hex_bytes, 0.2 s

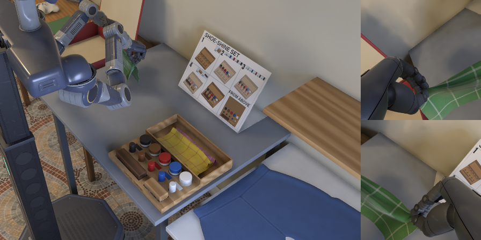R -163 1131 1639, -1 100 6, 80 -3 59, 0, tips 17 36 124, 24 43 123, 7 45 125, -10 43 56, -22 42 51. L -269 1135 1797, 5 100 -4, -79 2 -61, 0, tips 18 -44 121, 23 -58 125, 7 -55 124, -11 -43 56, -22 -42 51. Base. Camera 1290, 3 67 74, 100 -4 0

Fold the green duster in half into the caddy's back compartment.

7EB7FB781800800800FFF8008008008008008008008008008008008008008008008208147848028017E0FFF800800800800800800800800800800800800800800800800800800
